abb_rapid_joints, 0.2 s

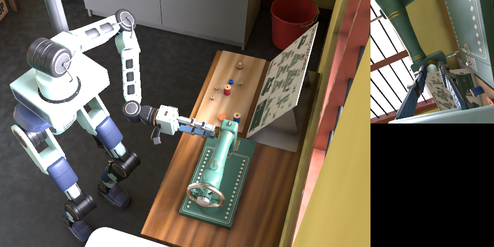R joints -100 105 -50 133 -134 67 -10, 511 234 140, 93 37 -1, -5 12 -99, 33. Torso joints 360. Base. Camera 1134 -585 1547, -40 45 -80, 76 65 -2
MoveAbsJ [-99.8,104.7,-49.8,132.9,-133.6,67.3,-10.2], vmax, fine, tool0;
g_MoveTo 33.5;
Set_torso [360.1];
Set_base [0.0,0.0,0.0];

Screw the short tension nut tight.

MoveAbsJ [-99.8,104.9,-49.7,132.8,-133.4,67.2,-12.3], vmax, fine, tool0;
Set_base [0.1,-0.1,0.0];
